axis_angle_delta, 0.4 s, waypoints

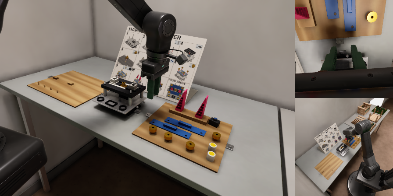R 454 -335 103, 0 1 -100, -98 22 0, 28. Base. Camera -116 -477 399, 85 24 -47, 31 -95 7

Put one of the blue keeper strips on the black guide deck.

position: -3.8 -7.6 -5.2; rotation: -0.99 0.11 0.02 0.3
base: 0.0 0.0 0.0
